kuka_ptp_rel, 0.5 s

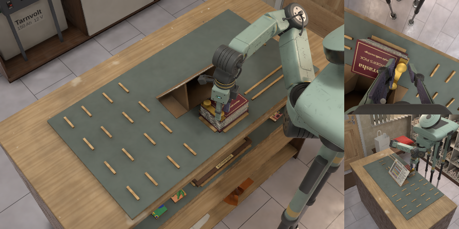R joints 51 104 -58 139 -56 100 78, 465 104 105, 0 0 -100, -30 95 0, 33. Torso joints 600. Base. Camera 9 820 1198, 41 -44 -80, -73 -68 -1

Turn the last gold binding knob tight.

PTP_REL {A1 -0.08, A2 -0.04, A3 0.10, A4 0.18, A5 -0.15, A6 0.10, A7 -56.10}
